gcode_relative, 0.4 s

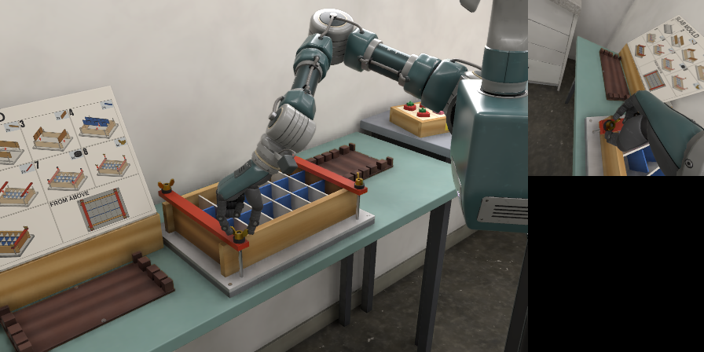R 505 51 115, 0 0 -100, 96 27 0, 13, tips 17 27 125, 15 67 125, 6 44 74, -10 40 66, -21 39 60. Base. Camera 273 927 660, 18 -88 -43, -98 -19 -3

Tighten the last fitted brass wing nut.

G91 G1 X16.9 Y-13.0 Z30.8 A-0.1 B-0.3 C6.9 S12.8
M100 (thumb) -2.8 -1.2 -0.4
M100 (index) 0.9 0.9 0.2
